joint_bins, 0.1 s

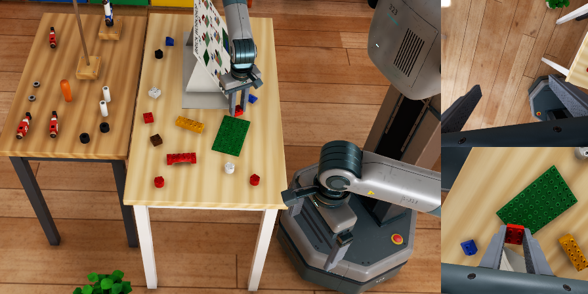R joints 68 55 -98 123 -116 75 -18, 450 -275 70, 0 0 -100, 100 -1 0, 30. L joints 106 51 -95 90 100 -98 39, 635 369 403, 0 0 -100, 0 -100 0, 128. Torso joints 760. Base. Camera 1077 725 1365, -31 -53 -79, -89 44 5

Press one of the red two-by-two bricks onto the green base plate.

126 119 133 120 129 132 153 0 128 128 128 128 128 128 128 255 128 128 128 128
